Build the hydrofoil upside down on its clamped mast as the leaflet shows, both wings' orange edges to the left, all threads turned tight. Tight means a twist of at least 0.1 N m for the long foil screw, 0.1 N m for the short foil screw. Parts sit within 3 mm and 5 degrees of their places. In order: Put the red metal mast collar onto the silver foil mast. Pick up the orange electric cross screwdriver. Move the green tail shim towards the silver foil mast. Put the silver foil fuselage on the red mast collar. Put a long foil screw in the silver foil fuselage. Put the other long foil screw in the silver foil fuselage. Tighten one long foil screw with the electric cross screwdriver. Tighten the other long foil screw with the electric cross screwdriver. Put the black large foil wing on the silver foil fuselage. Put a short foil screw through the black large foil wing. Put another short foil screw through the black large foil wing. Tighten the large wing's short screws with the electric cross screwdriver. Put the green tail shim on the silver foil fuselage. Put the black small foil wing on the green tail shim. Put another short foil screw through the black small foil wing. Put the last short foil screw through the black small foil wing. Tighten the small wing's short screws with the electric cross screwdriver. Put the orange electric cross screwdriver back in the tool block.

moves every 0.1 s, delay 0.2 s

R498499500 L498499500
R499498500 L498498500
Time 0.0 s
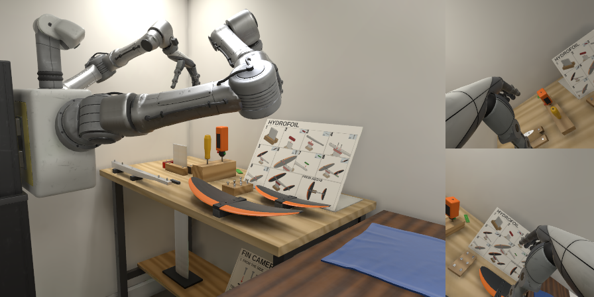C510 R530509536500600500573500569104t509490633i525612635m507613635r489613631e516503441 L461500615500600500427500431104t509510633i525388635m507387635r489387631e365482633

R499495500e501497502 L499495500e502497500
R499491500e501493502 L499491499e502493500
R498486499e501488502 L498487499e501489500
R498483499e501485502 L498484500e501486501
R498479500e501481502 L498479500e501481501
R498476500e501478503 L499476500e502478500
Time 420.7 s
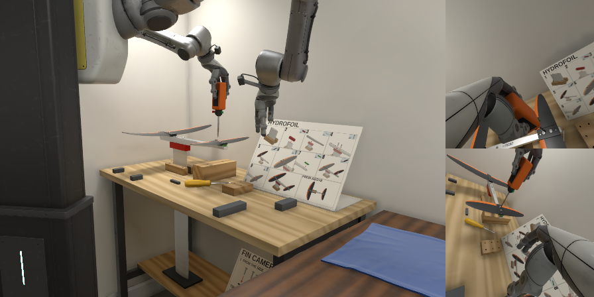C510 R531537535500600500506500600074t511506634i525596636m507597635r489544571e539420456 L494511599499600500439499421036t514475634i526424636m507423636r488433631e390438585

L499504498t503465487r500499500
L499504498t503465487
L498504499t503465488
L498506499t502465488r501502500
L498506499t502465488
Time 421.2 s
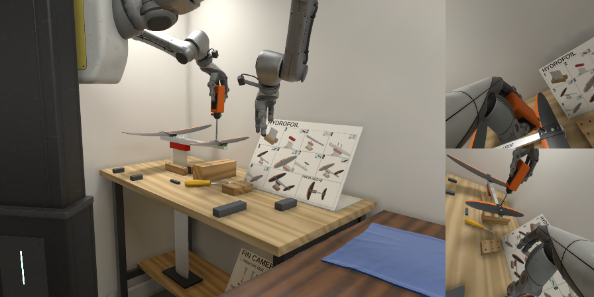C510 R531537535500600500506500600074t511506634i525596636m507597635r489544571e539420456 L494513599499600500438499422036t514475634i526424636m507423636r488433630e390440586

L498507499t502465488r500501500
Lt502465488r500498501
L498508499t502465488
Lt502465488
L498509499t502465488
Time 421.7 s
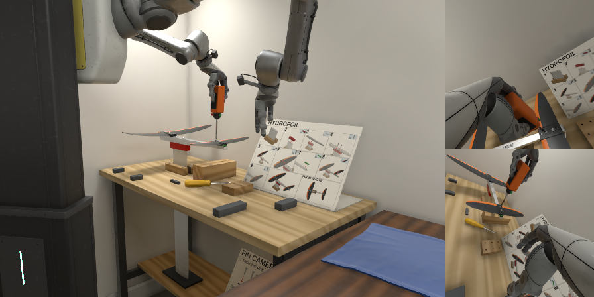C510 R531537535500600500506500600074t511506634i525596636m507597635r489544571e539420456 L494513600499600500438500422036t514475634i526424635m507423636r488433631e390440586

Lt504465488
L498509499t504465488
L498510498t504465488
Lt504465488
Lt504465488
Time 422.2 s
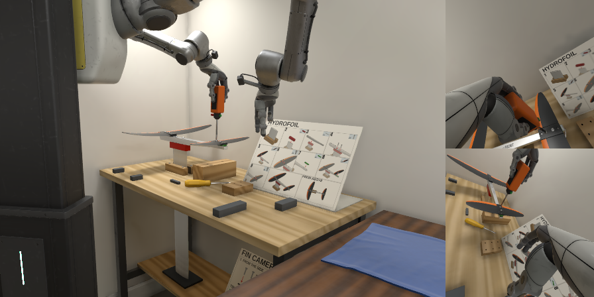C510 R531537535500600500506500600074t511506634i525596636m507597635r489544571e539420457 L494513600499600500438500422035t514475633i526424635m507423636r489433631e390440586

Lt504465488
L498509499t504465488
Lt504465488
Lt504465488
Lt504465488
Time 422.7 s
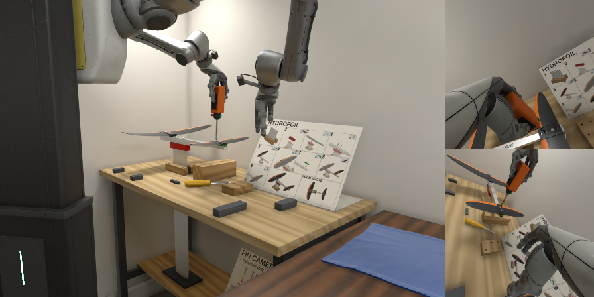C510 R531537535500600500506500600074t511506634i525596636m507597635r489544571e539420457 L494514600499600500438500422035t514475633i526423635m507423636r489433631e391441586

Lt504465488
Lt504465488
Lt504465488
Lt504465488
Lt504465488
